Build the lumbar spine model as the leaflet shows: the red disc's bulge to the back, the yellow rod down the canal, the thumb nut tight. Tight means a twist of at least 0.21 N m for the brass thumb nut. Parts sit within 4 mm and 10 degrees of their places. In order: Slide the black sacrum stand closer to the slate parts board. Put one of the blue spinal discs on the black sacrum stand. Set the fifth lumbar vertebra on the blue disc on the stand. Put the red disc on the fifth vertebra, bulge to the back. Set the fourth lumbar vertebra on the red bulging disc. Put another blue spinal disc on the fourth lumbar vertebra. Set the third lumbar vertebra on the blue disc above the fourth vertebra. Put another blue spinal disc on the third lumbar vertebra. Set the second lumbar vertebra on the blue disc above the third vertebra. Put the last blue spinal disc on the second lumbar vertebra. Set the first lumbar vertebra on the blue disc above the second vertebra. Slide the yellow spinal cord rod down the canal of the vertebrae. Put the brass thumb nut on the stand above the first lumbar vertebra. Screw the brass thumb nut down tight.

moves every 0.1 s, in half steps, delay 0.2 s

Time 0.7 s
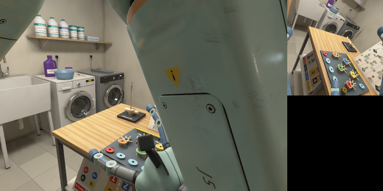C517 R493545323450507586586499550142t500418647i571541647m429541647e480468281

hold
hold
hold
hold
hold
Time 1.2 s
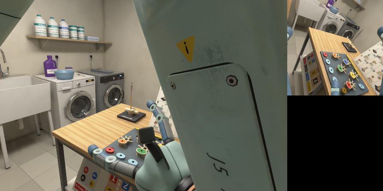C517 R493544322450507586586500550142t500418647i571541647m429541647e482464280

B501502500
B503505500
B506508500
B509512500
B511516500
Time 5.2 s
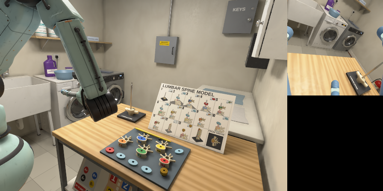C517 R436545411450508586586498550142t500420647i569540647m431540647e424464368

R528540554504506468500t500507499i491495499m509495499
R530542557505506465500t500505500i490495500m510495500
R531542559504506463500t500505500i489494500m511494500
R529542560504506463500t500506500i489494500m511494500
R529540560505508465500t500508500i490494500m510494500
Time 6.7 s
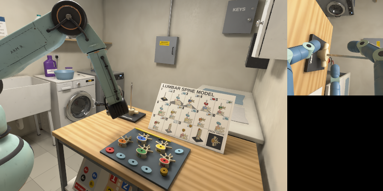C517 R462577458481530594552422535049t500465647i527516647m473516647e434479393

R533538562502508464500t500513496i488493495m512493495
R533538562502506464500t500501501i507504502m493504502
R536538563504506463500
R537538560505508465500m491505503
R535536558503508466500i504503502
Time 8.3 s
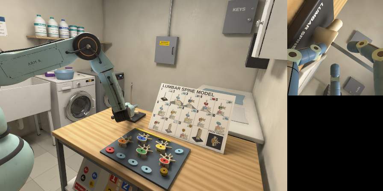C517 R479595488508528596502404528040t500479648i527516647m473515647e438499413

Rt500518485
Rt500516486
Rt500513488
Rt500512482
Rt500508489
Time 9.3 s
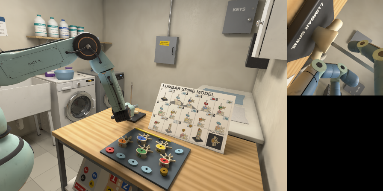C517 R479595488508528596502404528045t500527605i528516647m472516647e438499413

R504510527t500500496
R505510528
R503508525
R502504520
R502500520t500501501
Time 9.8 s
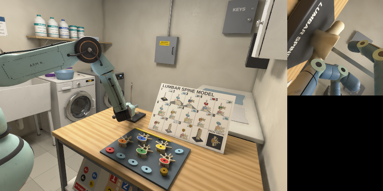C517 R480598494508528596502404528045t500527599i528516647m472516647e437503416

R501500519
R503500518t500501502
R503500518t500500502
Rt500500502
R499500503
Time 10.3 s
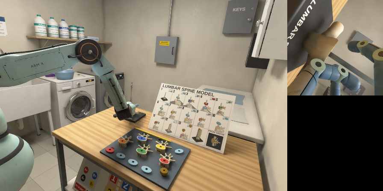C517 R481598499508528596502404528046t500528601i528516647m472516647e436504419

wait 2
Ri492495500m508495500
Rm508495501
Ri485491494m515491494
Ri485491493m515491493
Ri485492492m515492492
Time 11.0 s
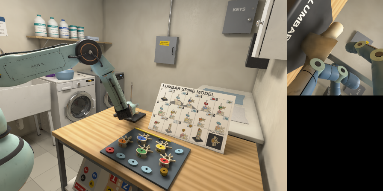C517 R481598500508528596502404528038t500528603i523513647m477513647e436505419

Ri486492491m514492491
Ri487492490m513493490
Ri487493490m513493490
Rt500500499i487494490m513494490
Rt500500498i486495490m514495490
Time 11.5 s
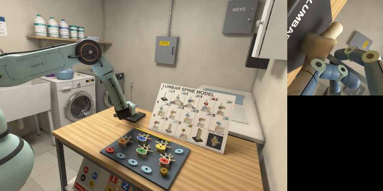C517 R481598501508528596502404528013t500528603i507503639m493503639e436505420

hold
hold
R501502484
R501502477
R499500471
R500500466t500500502
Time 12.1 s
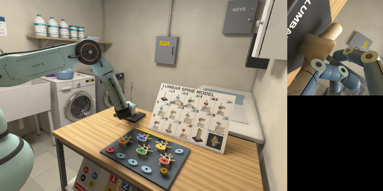C517 R480598501508528596502404528011t500528600i505502638m494503639e436505420

R500500461
R500500461t500500499
R501500460
R501498460
R500498458
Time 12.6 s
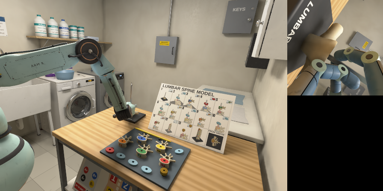C517 R480598497507528596502404528014t500528602i505504639m492506642e437504418

R500498458
R500498458
R501498460
R501498460
R501498463
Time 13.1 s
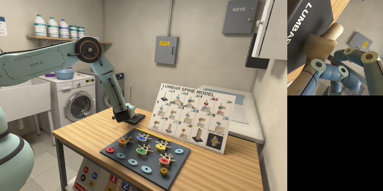C517 R479598492507528596502404528014t500528600i505503639m492506642e438502415

R501498470
hold
hold
hold
Ri507504503m498501498
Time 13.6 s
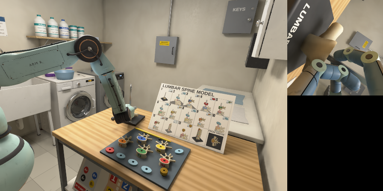C517 R479598488507528596502404528013t500528600i505503638m492506642e439501413

Ri507504499m493504499
Rt500500501i507504499m493504499
Ri507504498m493504498
R499500498t500500501i506505498m493504498
Rt500500501i512508504m490506501
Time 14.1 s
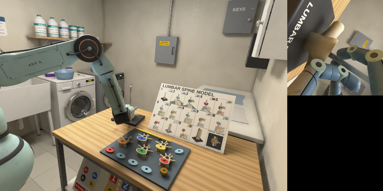C517 R480598486508528596502404528022t500528600i511506638m486509641e439501412

Ri512507506m490506505
Rt500500498i506503504m495503504
Ri503501504m498501504
Ri502501503m499500502
Ri502501503m499500502
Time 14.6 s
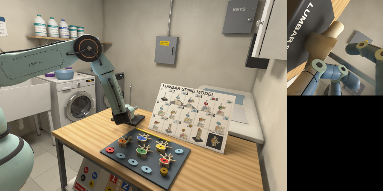C517 R479598486508528596502404528042t500528601i525514642m474516644e439501412

Ri502501502
R501500497t500500501i501501502
R499496488t500500502
R498492480t500500502
R498488470t500500502
R498486465
R497488468
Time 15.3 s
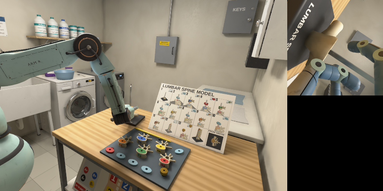C517 R479597484508528596502404528046t500528601i528516647m473516646e439500411

R498492477
R499494488
R499498496
hold
hold
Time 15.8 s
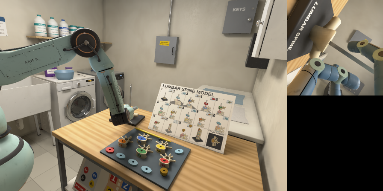C517 R479594477508528596502404528046t500528602i528516647m473516646e440496407

R504500485496496498500
R509500467491492497500
R517500444482488495500
R522502426477484494500
R522502416473482492500
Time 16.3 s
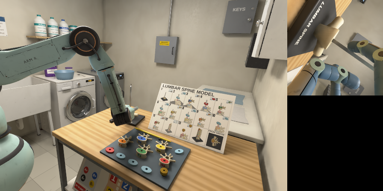C517 R480594472505533594499405533046t500528602i528516647m473516646e440495404

R523504414470482492500
R524502412467482491500
R524502415467482491500
R526502414466482490500
R524502415466482490500
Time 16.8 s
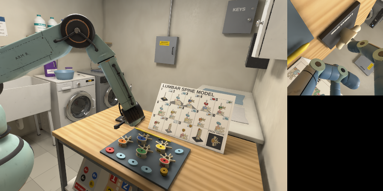C517 R486596449494556583486418555045t500528602i528516647m473516646e441488392

R522502416466484490500
R523502418466484490500
R522502416466482490500
R524502415466482490500
R522500416466484490500
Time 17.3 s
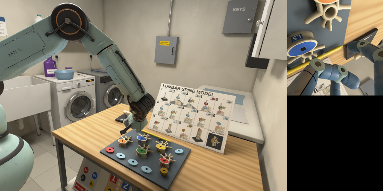C517 R492597425489579560468440573045t500528603i528516647m473516646e439483384

R522500416468484488500
R522502416468482488500
R522502416468482488500
R522502416468482488500
R522502416468482488500
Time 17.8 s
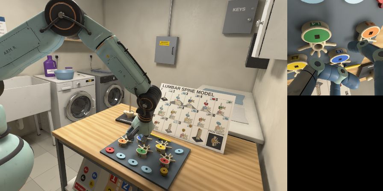C517 R498597401491594533451467581046t500528602i528516647m473516646e438481380

R524502415468482488500
R523502418470482489500
R519502433474484491500
R511502453482488495500
R505500475491494497500
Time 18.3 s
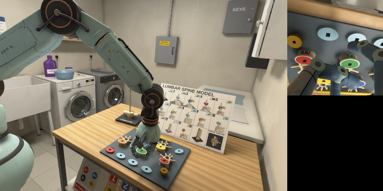C517 R505598378498600506436494577046t500528602i528516647m473516646e438480376

R502500492496498498500
R500500500
hold
R499504503t500489518i495497500m505497500
R499518503t500455540i501500500m499500500
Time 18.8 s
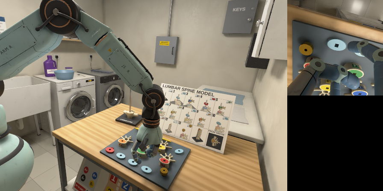C517 R506598373500600500433500574045t500528603i528516647m473516646e438480376

R499534503t500445539
R501540504t500460522
R501540504500502500500t500478506
R499534503
R500526500
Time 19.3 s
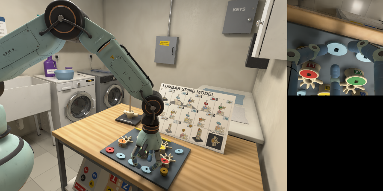C517 R506605374500600500433500574044t500475645i528516647m472516646e440483376

R500516500t500497501
R500506500
hold
Ri499500500
Rt500506500i495497500m505498500
Rt500512500i490494500m510495500
Rt500512500i490494500m510494500
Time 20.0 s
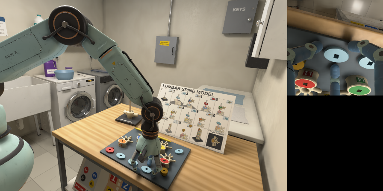C517 R506610374500600500433500575049t500468647i528516646m472516646e442486376

Rt500505500i495497500m504497500
Rt500503498i496498498m504498498
Rt500506497i491495496m508495496
Rt500508496i489494495m511494495
hold
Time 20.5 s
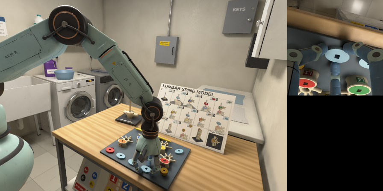C517 R506610374500600500433500575032t500477647i521512647m479512646e442486376

hold
Ri490495496
hold
R500500500t500506498
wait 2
R499484503
R500464510500498500500
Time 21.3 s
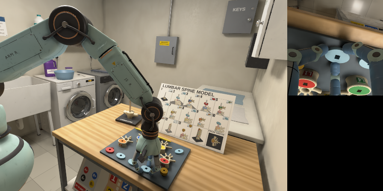C517 R506610374500600500433500575030t500478646i520511646m479512646e442486376

R498440528499498503500
R493426549498498504500
R492424569498496504500
R490428580
R489432586499498503500
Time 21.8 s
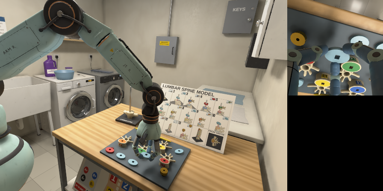C517 R505596381499600499432500574030t500478646i520511646m479512646e438480379

R488434588499496503500
R488436591499496503500i490497496
R488438591499496503500
R486438592
R486440592501496502500
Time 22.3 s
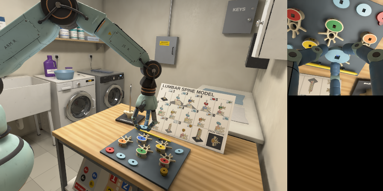C517 R502578405497600498430500571030t500478646i520511646m479512646e430472390

R485442591501496502500
R483444592501496502500
R480448594
R478452595501496502500
R476454599
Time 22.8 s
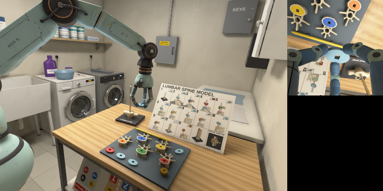C517 R498562431497600497428499569030t500478646i520512646m479512646e424470400

R476458599502496499500
R476464599
R473466601502498499500
R471468603502496499500
R470472604503496498500
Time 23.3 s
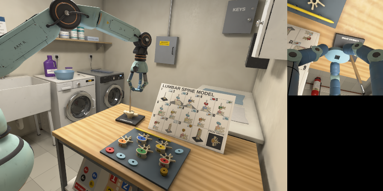C517 R491550458497600498426499567030t500478646i520512646m479512646e420473411

R469476602503496498500
R471476598503498498500
R478484576503498498500
R483490553i491496496m511496495
R493494525
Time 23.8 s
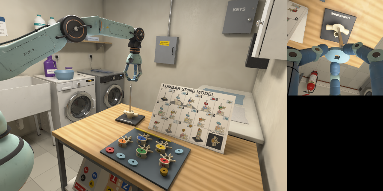C517 R483543485500600499424500565030t500478646i520512646m479512646e419484425

R498498508
hold
hold
hold
hold
hold
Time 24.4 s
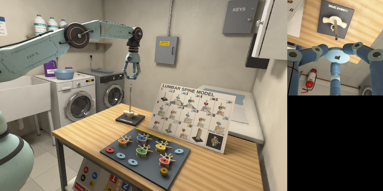C517 R481542490500600500423500564030t500478646i520512646m479512646e420490429

R502500499
hold
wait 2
R499510491
R497522482497500499500
R497526478
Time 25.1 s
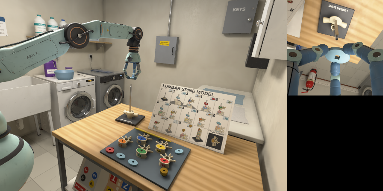C517 R482542490500600500423500564030t500478646i520512646m479512646e420490429

R497524482
R498514490
hold
hold
hold
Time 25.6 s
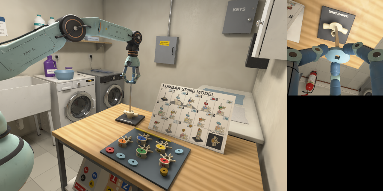C517 R481547485500600499423501564030t500478646i520512646m479512646e418483426

R501502502498502501500
R501506502
R500510500
R500506500
R500506500
R500508500i489497496m511494496
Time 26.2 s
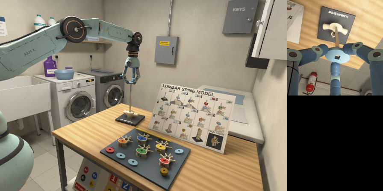C517 R481549485499600498424501565030t500478646i520512646m479512646e418484426

R500508500
R500510500
R500510500
R500510500
R500512500
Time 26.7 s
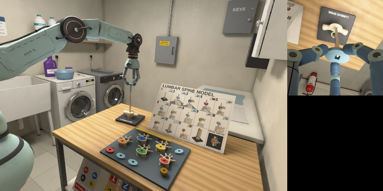C517 R481551485500600498424501565030t500479646i520512646m479512646e418484426

R500512500
R500512500
R500510500t499505498i490496496m512495495
R500508500
hold
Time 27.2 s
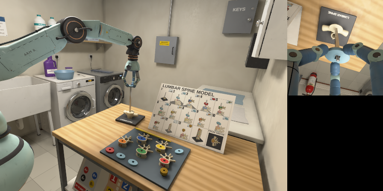C517 R481554485499600498424501565030t500479646i520512646m479512646e418485427

hold
hold
R500502500
R498506501
R498510501
R498510501
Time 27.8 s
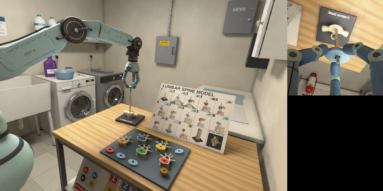C517 R481555485500600498424501565030t500478646i520512646m479512646e418485427

R498508501
hold
hold
hold
Rt500501500i503502500m497502500
